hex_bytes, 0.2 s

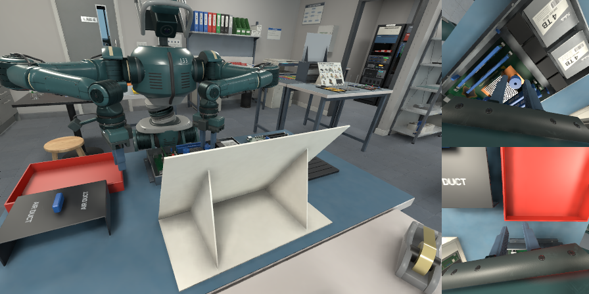R -286 337 540, 0 100 0, -63 0 78, 30. L -33 356 728, 0 100 0, 88 0 -48, 33. Base. Camera 419, 2 44 90, 100 -5 0

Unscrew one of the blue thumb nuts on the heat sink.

800800800800800800B9D8008008008018007EFD43800800800
